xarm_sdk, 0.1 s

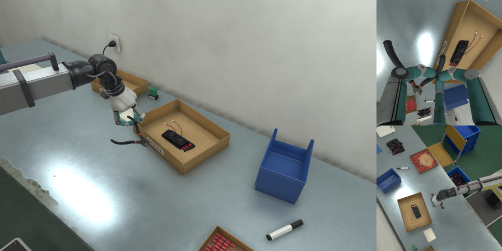R 718 -221 924, 28 -20 -94, 86 -39 34, 4, tips 0 -16 134, 5 5 131, -6 4 131. Camera 175 -826 1546, 64 44 -62, 59 -81 3
arm.set_servo_cartesian([717.6, -221.0, 923.8, 159.9, 3.6, 64.4])
arm.set_gripper_position(25)
arm.move_thumb(0.0, -15.7, 133.8)
arm.move_index(5.0, 4.7, 131.0)
arm.move_middle(-6.3, 4.4, 131.2)

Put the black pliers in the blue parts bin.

arm.set_servo_cartesian([740.0, -270.5, 932.7, 154.6, 2.4, 58.6])
arm.set_gripper_position(9)
arm.move_thumb(0.0, 4.0, 116.7)
arm.move_index(-2.9, -12.1, 119.8)
arm.move_middle(1.7, -9.6, 120.2)
